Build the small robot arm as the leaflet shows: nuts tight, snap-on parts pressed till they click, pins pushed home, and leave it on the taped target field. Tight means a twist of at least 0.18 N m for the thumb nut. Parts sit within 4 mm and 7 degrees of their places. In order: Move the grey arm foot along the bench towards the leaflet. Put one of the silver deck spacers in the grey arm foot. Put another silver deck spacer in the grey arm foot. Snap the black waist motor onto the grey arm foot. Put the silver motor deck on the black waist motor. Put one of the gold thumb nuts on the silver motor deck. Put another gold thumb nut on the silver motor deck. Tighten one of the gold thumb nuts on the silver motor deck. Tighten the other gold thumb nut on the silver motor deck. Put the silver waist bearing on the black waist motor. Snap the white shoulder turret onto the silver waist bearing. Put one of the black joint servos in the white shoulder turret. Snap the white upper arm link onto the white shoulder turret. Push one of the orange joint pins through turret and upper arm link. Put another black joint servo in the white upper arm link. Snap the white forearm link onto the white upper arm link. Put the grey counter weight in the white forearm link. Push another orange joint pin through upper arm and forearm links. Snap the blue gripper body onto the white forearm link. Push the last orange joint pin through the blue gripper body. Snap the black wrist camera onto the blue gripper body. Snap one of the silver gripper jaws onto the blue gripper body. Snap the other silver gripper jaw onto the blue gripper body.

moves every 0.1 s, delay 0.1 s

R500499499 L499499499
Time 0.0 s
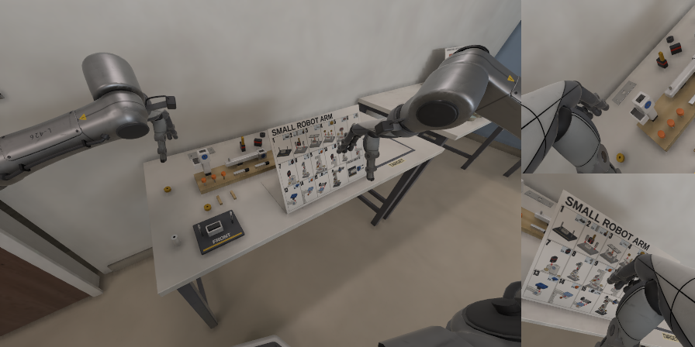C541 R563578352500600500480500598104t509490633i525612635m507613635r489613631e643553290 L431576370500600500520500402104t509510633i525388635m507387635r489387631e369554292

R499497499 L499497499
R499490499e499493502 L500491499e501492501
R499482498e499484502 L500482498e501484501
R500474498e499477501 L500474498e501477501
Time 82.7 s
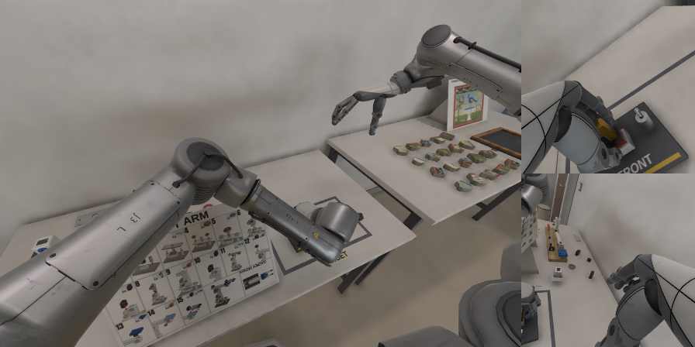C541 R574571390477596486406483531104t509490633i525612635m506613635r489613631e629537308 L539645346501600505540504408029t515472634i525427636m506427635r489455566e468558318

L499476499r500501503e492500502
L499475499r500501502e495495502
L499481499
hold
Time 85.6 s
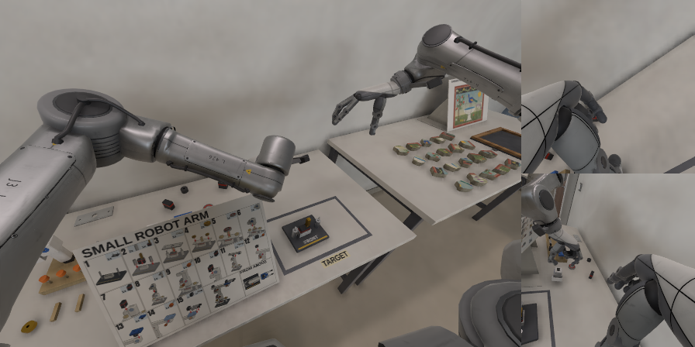C541 R575571390477596486406482531104t509490633i525612635m506613635r489613631e630537308 L499611367501600504540503408032t514483625i516417625m506453580r489457571e424536321

L443484511t500497499i501503498m501500500e455489485
L442486509499500501500t499504497i499495499m500500502r500501502
L442488506t500502498i500497500
L441490504
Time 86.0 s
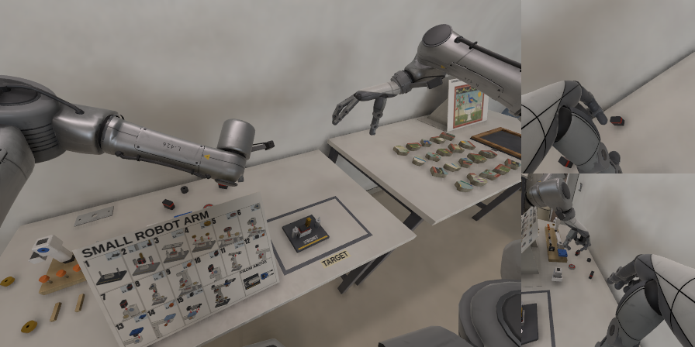C541 R575571390477596486406482531104t509490633i525612635m506613635r489613631e630537308 L476604373500600504540503408026t515480624i517421623m507453580r489456571e405530315

L440492503e458495476
L440494501e461493474
L440495499
L440497497i499500500
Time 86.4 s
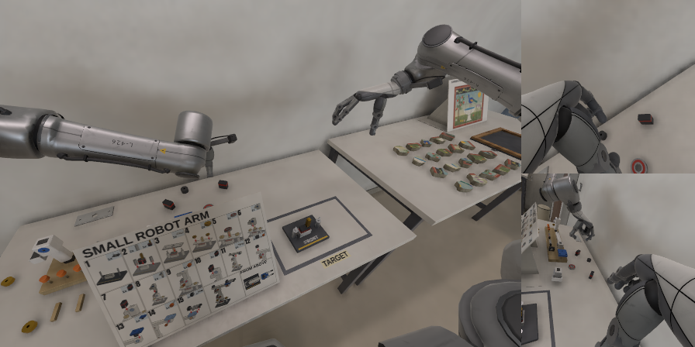C541 R575571390477596486406482531104t509490633i525612635m506613635r489613631e630537308 L452601374500600503539503408030t514482622i517417624m507453580r489457572e387528304

L440498496
L440500495e469500469
L440502493499499500500
L441503492
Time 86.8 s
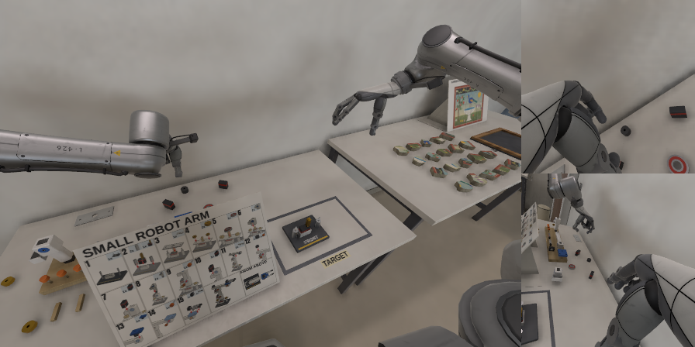C541 R575571390477596486406482531104t509490633i525612635m506613635r489613631e630537308 L428601373500600503539503408030t514482622i516417624m507453580r489457572e371528291

L441504491
L440505490e477503467
L440506489e480500467
L442507488
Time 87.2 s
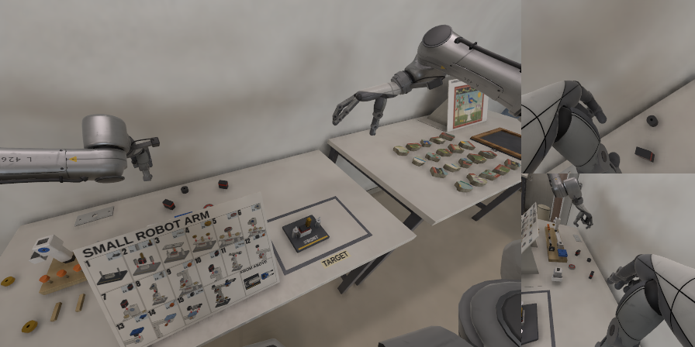C541 R575571390477596486406482531104t509490633i525612635m506613635r489613631e630537308 L404603370500600502540502408030t514482622i516417624m507453580r489457572e360529276

L444508488
L447508488
L454508488
L462506490500500501500e494500485
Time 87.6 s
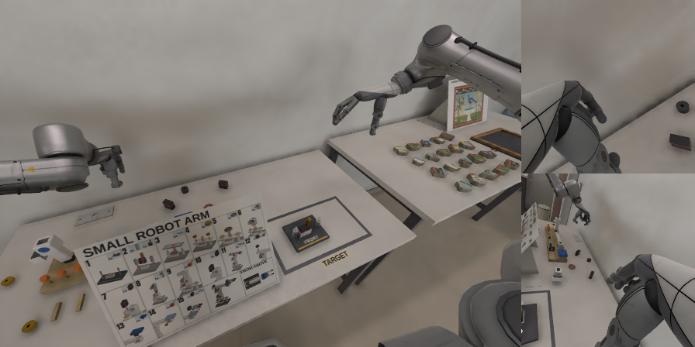C541 R575571390477596486406482531104t509490633i525612635m506613635r489613631e630537308 L381606366500600502540502408030t514482622i516417624m507453580r489457572e353530263

L472504492
L480502494
L490501496
hold
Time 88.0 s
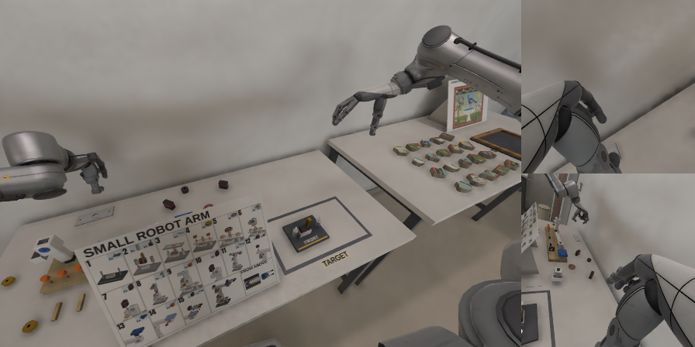C541 R575571390477596486406483531104t509490633i525612635m506613635r489613631e630538309 L368609363499600502540502408030t514482622i516417624m507453580r489457572e351530257

hold
hold
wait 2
L501500499
hold
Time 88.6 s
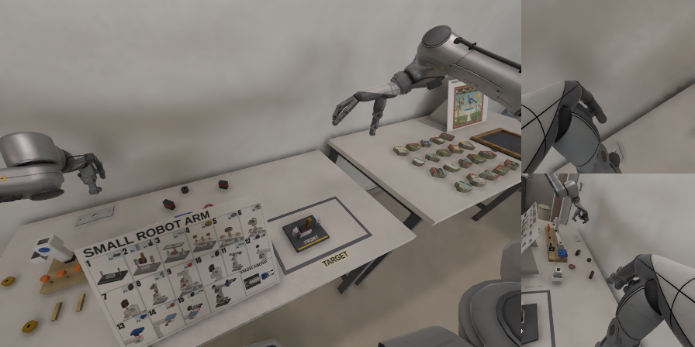C541 R575571390477596486406483531104t509490633i525612635m506613635r489613631e630538308 L367609363499600502540502408030t514482622i516417624m507453580r489457572e351530257

hold
hold
B498495500
B494482501
B489467502
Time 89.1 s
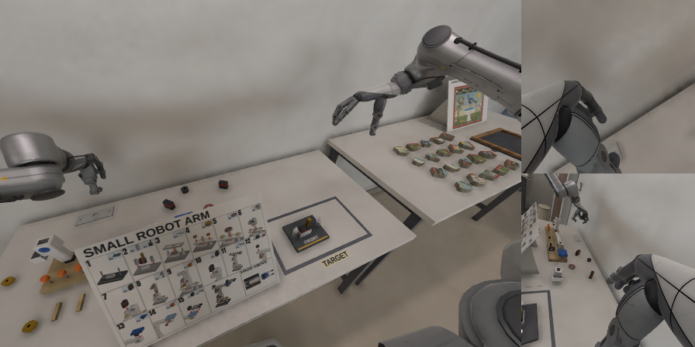C541 R575571390477596486406483531104t509490633i525612635m506613635r489613631e631537308 L368609363500600502540502408030t514482622i516417624m507453580r489457572e351530257

B485457502
B485457501
L502498499500500500500 B488465501
B493480501
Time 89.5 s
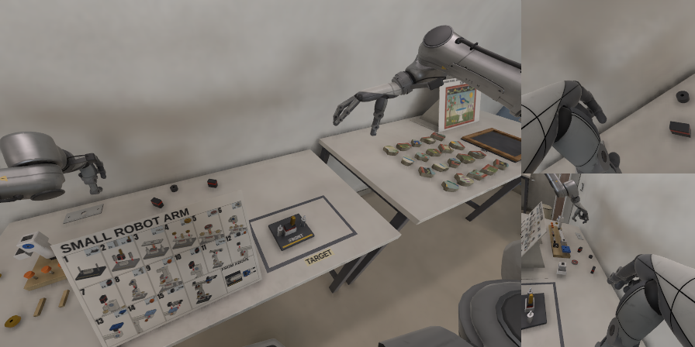C541 R576571390477596486407482531104t509490633i525612635m506613635r489613631e630537308 L368608363499600502540502408030t514482622i516417624m507453580r489457572e350530257

hold
L493504499
hold
hold
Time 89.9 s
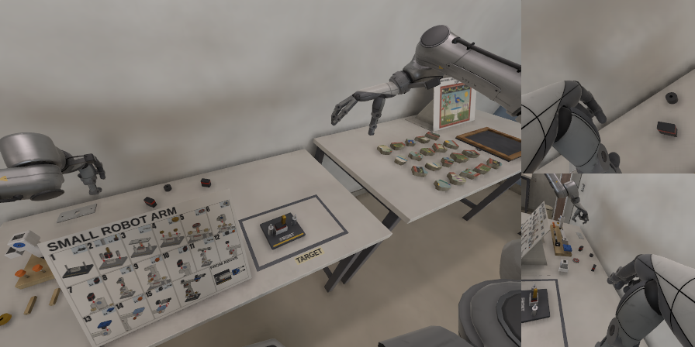C541 R574571390477596485406483531104t509490633i525612635m506613635r489613631e630538309 L367610363500600502540502408030t514482622i516417624m507453580r489457572e351530257

hold
hold
hold
hold
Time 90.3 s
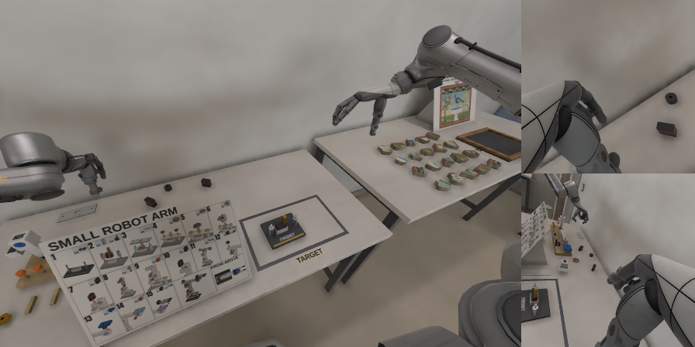C541 R575571390477596486406482531104t509490633i525612635m506613635r489613631e630537309 L367609363500600502540502408030t514482622i516417624m507453580r489457572e350530257

hold
hold
L489501500
L476503501
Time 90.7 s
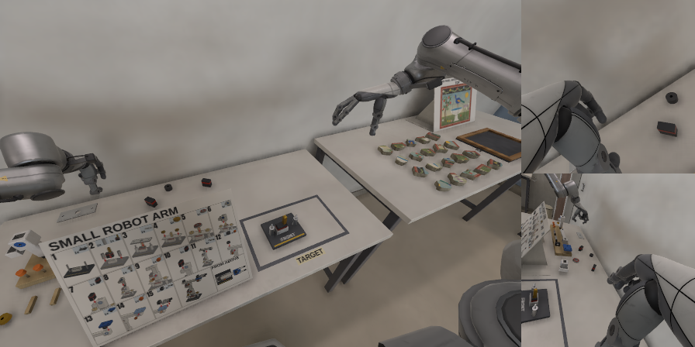C541 R575571390477596486406483531104t509490633i525612635m506613635r489613631e631537308 L368609363500600502540502408030t514482622i516417624m507453580r489457572e351530257

L462506503
L454508504
L448510504
L446512504e501507507
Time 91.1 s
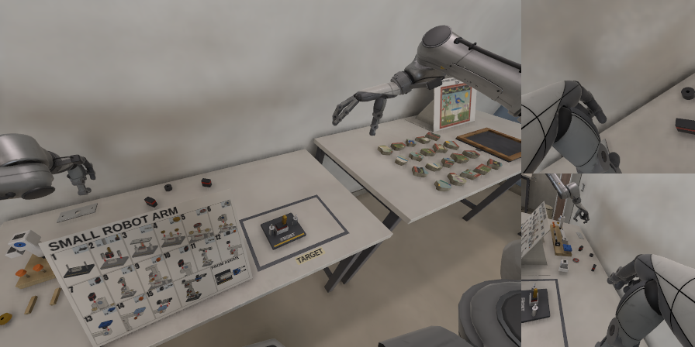C541 R575571390477596486406483531104t509490633i525612635m506613635r489613631e631538309 L354612364500600502540501408030t514482622i516417624m507453580r489457572e350532256

L445514504e503506512
L446515504
L447518504
L449522504
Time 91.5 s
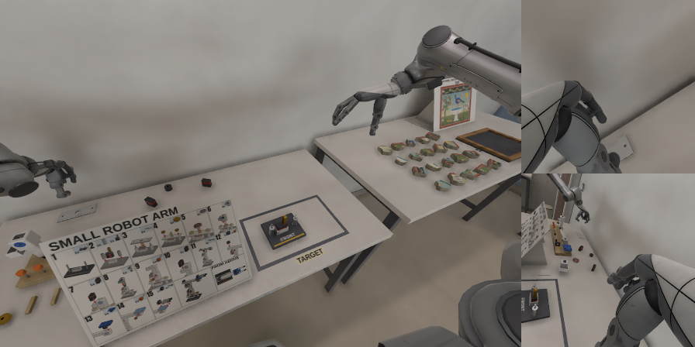C541 R575571390477596486406483531104t509490633i525612635m506613635r489613631e631538308 L332618366501600501540501408030t514482622i516417624m507453580r489457572e351534259

L454529504
L462533503500500502500
L476536502
L488535500
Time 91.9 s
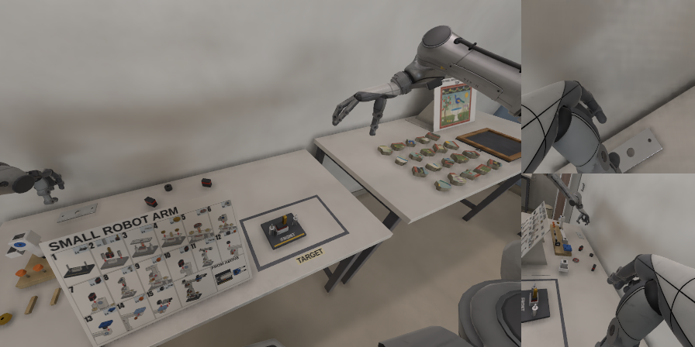C541 R575571390477596486406483531104t509490633i525612635m506613635r489613631e631537308 L313629368500600502540501408030t514482622i516417624m507453580r489457572e353544268

L497530500
L500522499e507515513
L501511499e505508510
L501503499e503505505
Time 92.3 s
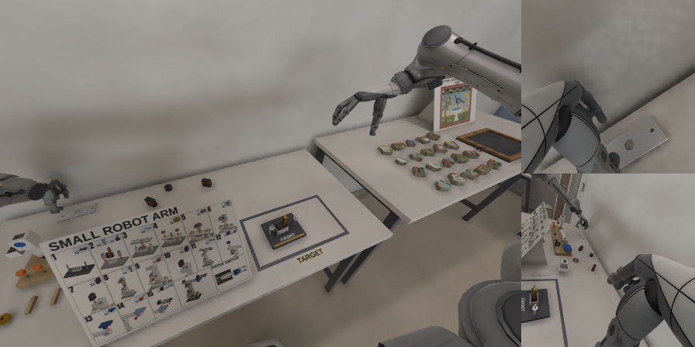C541 R575571390477596486406483531104t509490633i525612635m506613635r489613631e631537308 L310642368500600501540501408030t514482622i516417624m507453580r489457572e356553273

hold
hold
hold
hold
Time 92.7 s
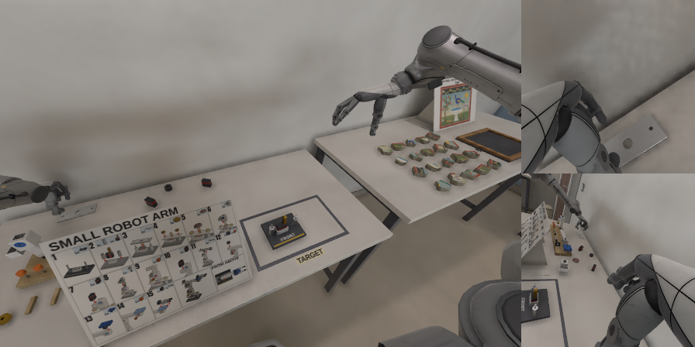C541 R575571390477596486406483531104t509490633i525612635m506613635r489613631e631537308 L309643368499600501540502408030t514482622i516417624m507453580r489457572e356554273

L502498499
hold
hold
hold
L500510501
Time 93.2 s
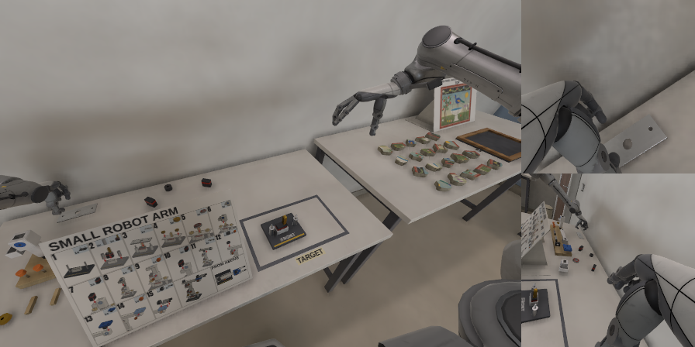C541 R575571390477596486406483531104t509490633i525612635m506613635r489613631e631537308 L310643368499600502540502408030t514482622i516417624m507453580r489457572e356554273

L500520504
L500528504
L500528501
L500524499
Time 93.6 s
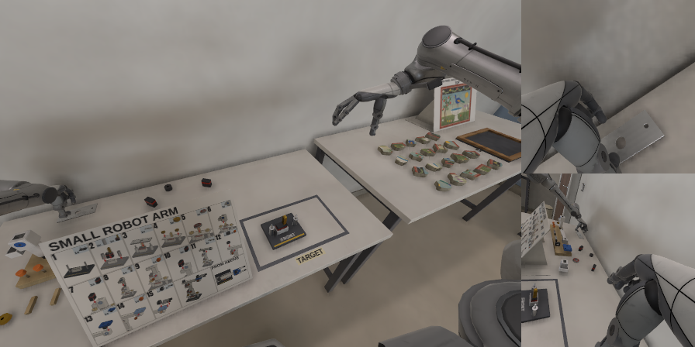C541 R575571390477596486406483531104t509490633i525612635m506613635r489613631e631538308 L309651370499600501540501408030t514482622i516417624m507453580r489457572e358561276

L501517498
L501508498
L501502498
hold
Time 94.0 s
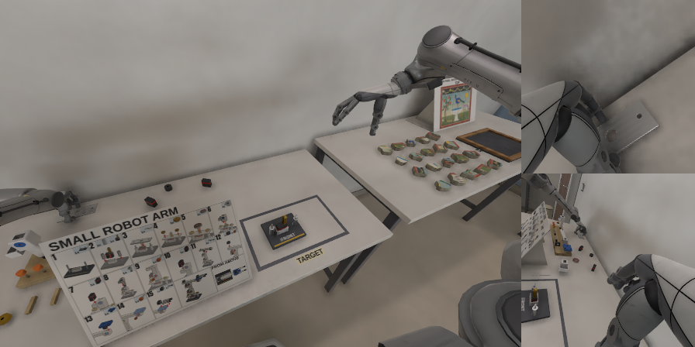C541 R575571390477596486406483531104t509490633i525612635m506613635r489613631e631537308 L309658370499600501540502408030t514482622i516417624m507453580r489457572e361568278

Lt500498500
Lt501495500
hold
Lt500499500i501503500
Lt500498500i501506499m500500498r500499498
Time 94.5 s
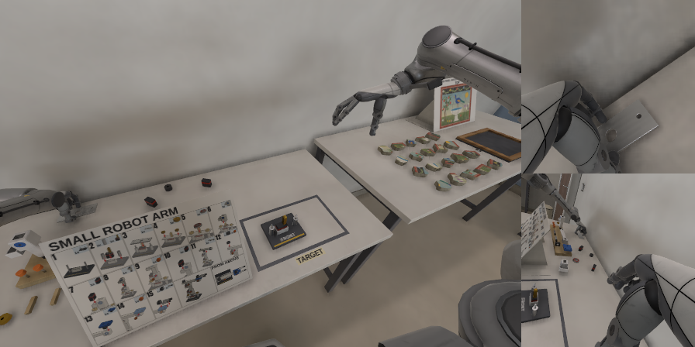C541 R575571390477596486406483531104t509490633i525612635m506613635r489613631e631537308 L309658370499600501540502408028t515479622i516417624m507453580r489457572e361568279

Lt500498500m500500497r500500497
Lt500496499i501505498m500500497r500500497
Lt500496499m500500497r500500498
Lt500495499i500505499
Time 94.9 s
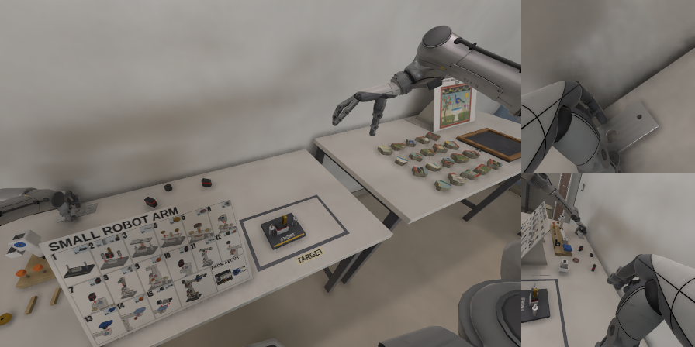C541 R575571390477596486406483531104t509490633i525612635m506613635r489613631e631538308 L309658370499600502540502408027t515479622i517419623m507453578r489457569e361568279

Lt500495499i500506499r500499499
Lt500494499i500507499m500500499r500499498
Lt500493499i501508499m500500498
Lt500492499i501509498r500500498
L501496498t500491499m500500498
L501491498t501490498i502510497r500500499
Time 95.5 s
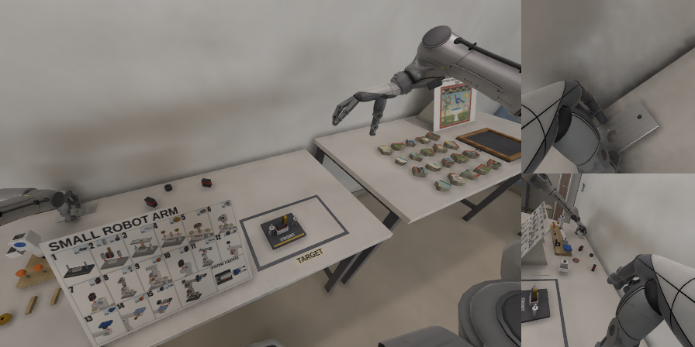C541 R575571390477596486406483531104t509490633i525612635m506613635r489613631e631538308 L309658370499600502540502408027t515479622i517419623m507453574r489455566e361568279

L501487499t501489498i502511497m500500498r500499499
L500485498t501488498i502512497r500499498
L501485498t501487497i502513496
L501485498t501486497i502514496m500499499e499489501
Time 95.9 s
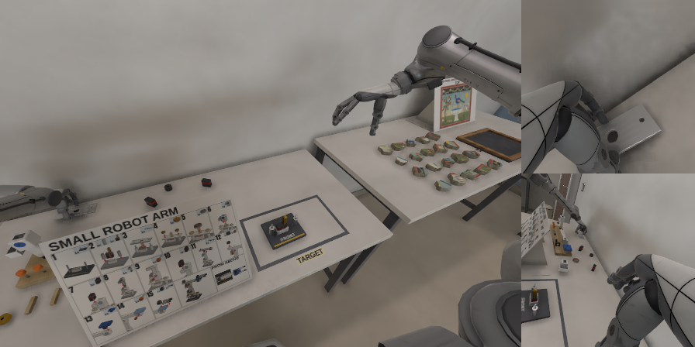C541 R575571390477596486406483531104t509490633i525612635m506613635r489613631e631537308 L309654370499600501540502408026t515479623i517419623m507453572r489455564e359565277

L502485499t501485496i502515495m500499499r500500499
L501486498500500499500t501484496m500499498
L502491498t501484496i501516495r500499499
L501496498t502483496i502517495r500499499
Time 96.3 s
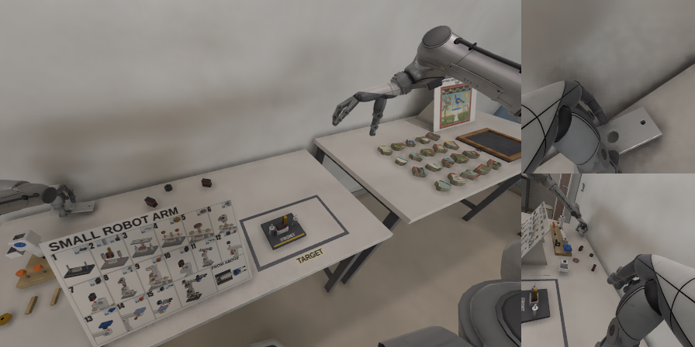C541 R575571390477596486406483531104t509490633i525612635m506613635r489613631e631538308 L309649370499600502540502408027t515479623i517420624m507452571r489455563e358560276

Lt501482495i502518494m500500499r500499499
Lt502481495i503519494m500500499r500500499
L501496498t502481495m500500498r500500499
L501484498t502481495r500500499
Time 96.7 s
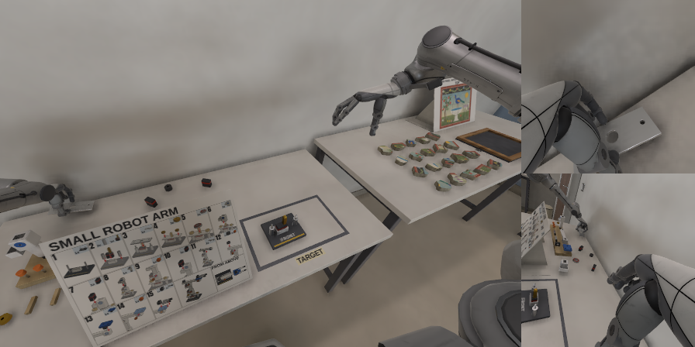C541 R575571390477596486406483531104t509490633i525612635m506613635r489613631e631538308 L309648370500600501540501408027t515479623i517419624m507452569r489454562e358560276

L502470498t502481495
L506457497501500499500t502481495r500500499
L511450495t502481495e492463486
L519447492t502481495
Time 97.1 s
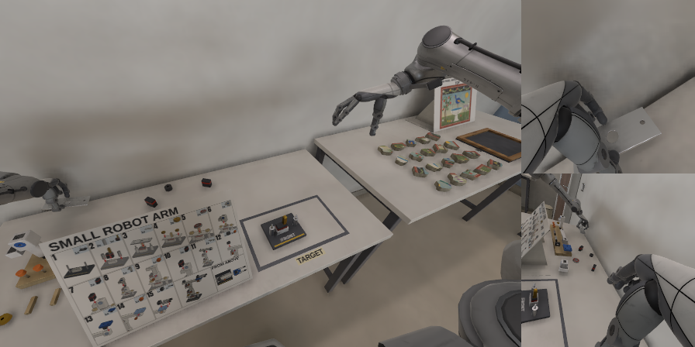C541 R575571390477596486406483531104t509490633i525612635m506613635r489613631e631537308 L310638370500600502540502408027t515479623i517420624m507452568r489454561e356552272

L528449490500500498500t502481495
L538457486t502481495i503519493
L546467484500500498500t502481495
L553478487500500497500t502481495
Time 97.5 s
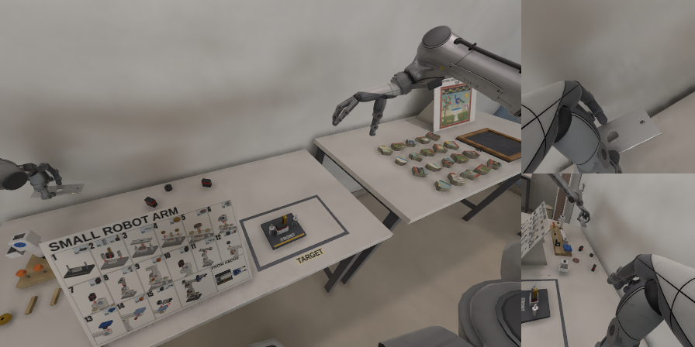C541 R575571390477596485406483531104t509490633i525612635m506613635r489613631e631538308 L320618366501600503540502408027t515479623i517419624m507452568r489454560e352535261

L557485494t502481495
L559490501500501497500t502481495
L560492507t502481495e504495508
L559494510501500497500t502481495e506498517
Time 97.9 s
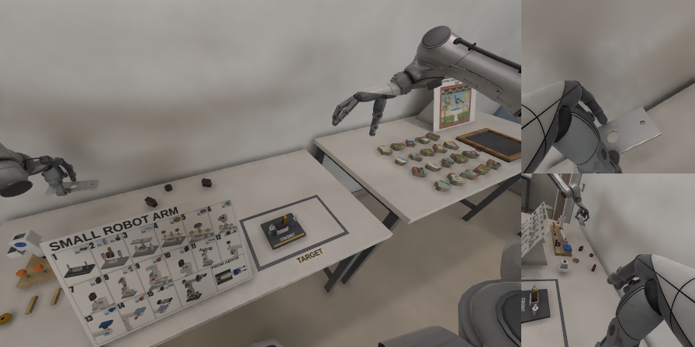C541 R575571390477596486406483531104t509490633i525612635m506613635r489613631e631538309 L342611364504600503540502408027t515479623i517419624m507452568r489454560e350531254

L559495513t502481495e507500521
L558496515500500498500t502481495e508503524
L557497516500501498500t502481495e511502529
L556498517500501497500t502481495
